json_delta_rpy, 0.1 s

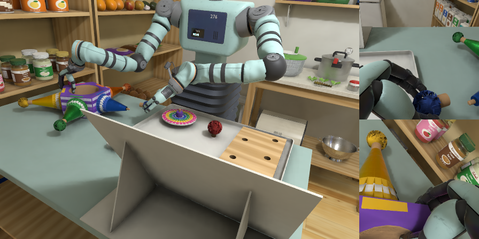R 532 -416 77, 0 0 -100, 13 -99 0, 35, tips 12 15 104, 19 63 105, 3 63 105. L 468 -35 87, 1 -72 -69, -97 -17 16, 34, tips 12 -13 104, 18 -60 106, 3 -61 105. Base. Camera 1159 483 470, -78 -43 -45, -50 86 6

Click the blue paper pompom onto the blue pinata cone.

{"right": {"grip": 0.26}, "left": {"position": {"x": 0.7, "y": -9.7, "z": -9.5}, "rotation": {"roll": -0.5, "pitch": 0.1, "yaw": 0.2}, "grip": 0.25}}
